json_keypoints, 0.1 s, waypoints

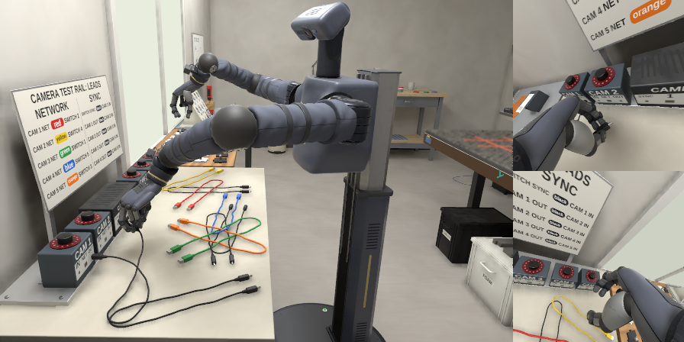R 498 -359 299, 4 6 -100, 82 -57 0, 33, tips 15 22 125, 24 71 125, 6 71 125, -10 40 66, -21 39 60. L 616 142 78, 3 -7 -100, -87 -49 0, 6, tips 16 -39 122, 24 -60 124, 6 -60 124, -10 -42 57, -22 -41 52. Base. Camera 441 1111 544, -15 -94 -31, -99 15 1
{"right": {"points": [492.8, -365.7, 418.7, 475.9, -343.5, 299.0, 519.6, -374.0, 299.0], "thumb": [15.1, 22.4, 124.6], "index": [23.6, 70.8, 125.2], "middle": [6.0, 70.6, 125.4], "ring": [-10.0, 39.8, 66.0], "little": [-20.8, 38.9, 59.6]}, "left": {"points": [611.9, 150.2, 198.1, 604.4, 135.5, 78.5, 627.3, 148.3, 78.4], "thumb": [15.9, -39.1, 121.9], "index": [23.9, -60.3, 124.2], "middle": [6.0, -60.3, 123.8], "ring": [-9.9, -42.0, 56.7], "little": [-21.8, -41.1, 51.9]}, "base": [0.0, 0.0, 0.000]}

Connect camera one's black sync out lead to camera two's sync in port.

{"right": {"points": [492.9, -365.9, 418.9, 475.9, -343.7, 299.2, 519.7, -374.1, 299.2], "thumb": [15.2, 22.5, 124.6], "index": [23.6, 69.9, 125.2], "middle": [5.9, 70.8, 125.4], "ring": [-10.1, 39.9, 66.7], "little": [-20.6, 39.1, 59.5]}, "left": {"points": [603.6, 167.1, 209.7, 603.9, 153.1, 90.1, 616.5, 168.7, 90.0], "thumb": [19.0, -67.1, 107.8], "index": [21.1, -44.6, 117.9], "middle": [5.2, -45.6, 116.7], "ring": [-10.0, -41.7, 56.9], "little": [-21.5, -41.3, 51.6]}}
